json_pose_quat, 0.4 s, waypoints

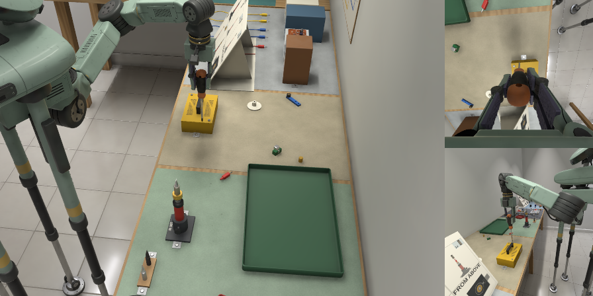R 583 -236 220, 1 1 -100, -49 87 0, 31. Base. Camera -290 -1069 1038, 56 48 -67, 65 -76 0
{"arm": {"position": [0.583, -0.236, 0.220], "rotation": [0.006, -0.255, 0.967, 0.003], "gripper": 0.031}, "base": [0.000, 0.000, 0.000]}

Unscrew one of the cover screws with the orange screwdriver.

{"arm": {"position": [0.600, -0.234, 0.236], "rotation": [0.002, 0.123, 0.992, 0.003], "gripper": 0.000}}
